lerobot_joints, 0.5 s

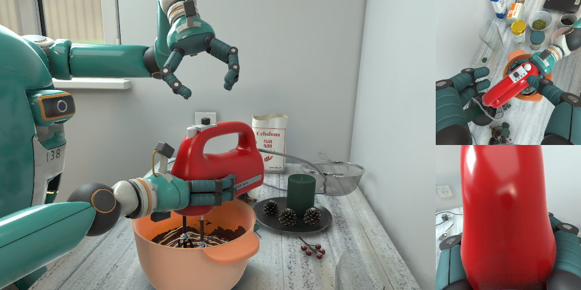R joints 10 61 -19 130 -164 11 -53, 463 -172 961, 77 63 -10, 64 -77 1, 70, tips 0 -43 146, 12 43 147, -12 45 147. L joints 97 24 -43 94 -104 82 -97, 460 -161 1130, 21 -60 -77, -97 -3 -24, 60, tips 0 39 138, 12 -38 139, -12 -38 138. Torso joints 462. Base. Camera 388 -770 1195, 14 95 -27, 99 -15 0
{"right_j1.pos": 10.3, "right_j2.pos": 61.2, "right_j3.pos": -19.2, "right_j4.pos": 129.6, "right_j5.pos": -163.8, "right_j6.pos": 10.6, "right_j7.pos": -53.4, "right_grip.pos": 56, "right_thumb_x.pos": 0.0, "right_thumb_y.pos": -43.4, "right_thumb_z.pos": 145.7, "right_index_x.pos": 11.5, "right_index_y.pos": 42.6, "right_index_z.pos": 146.9, "right_middle_x.pos": -11.5, "right_middle_y.pos": 45.5, "right_middle_z.pos": 146.7, "left_j1.pos": 97.1, "left_j2.pos": 24.3, "left_j3.pos": -42.7, "left_j4.pos": 94.5, "left_j5.pos": -103.6, "left_j6.pos": 81.8, "left_j7.pos": -97.0, "left_grip.pos": 47, "left_thumb_x.pos": 0.0, "left_thumb_y.pos": 38.9, "left_thumb_z.pos": 137.8, "left_index_x.pos": 11.5, "left_index_y.pos": -37.9, "left_index_z.pos": 138.5, "left_middle_x.pos": -11.5, "left_middle_y.pos": -37.6, "left_middle_z.pos": 138.4, "t1.pos": 462.3, "forward.pos": 0.0, "left.pos": 0.0, "turn_left.pos": 0.0}

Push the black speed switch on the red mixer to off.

{"right_j1.pos": 10.1, "right_j2.pos": 61.1, "right_j3.pos": -19.1, "right_j4.pos": 129.7, "right_j5.pos": -163.8, "right_j6.pos": 10.4, "right_j7.pos": -53.4, "right_grip.pos": 44, "right_thumb_x.pos": 0.0, "right_thumb_y.pos": -0.8, "right_thumb_z.pos": 131.4, "right_index_x.pos": 11.5, "right_index_y.pos": 8.5, "right_index_z.pos": 138.5, "right_middle_x.pos": -11.5, "right_middle_y.pos": 10.2, "right_middle_z.pos": 139.4, "left_j1.pos": 95.3, "left_j2.pos": 19.7, "left_j3.pos": -45.0, "left_j4.pos": 89.4, "left_j5.pos": -107.7, "left_j6.pos": 78.7, "left_j7.pos": -99.4, "left_grip.pos": 47, "left_thumb_x.pos": 0.0, "left_thumb_y.pos": 38.9, "left_thumb_z.pos": 137.8, "left_index_x.pos": 11.5, "left_index_y.pos": -37.7, "left_index_z.pos": 138.1, "left_middle_x.pos": -11.5, "left_middle_y.pos": -37.9, "left_middle_z.pos": 138.5, "t1.pos": 462.7, "forward.pos": -0.1, "left.pos": -0.1, "turn_left.pos": 0.0}
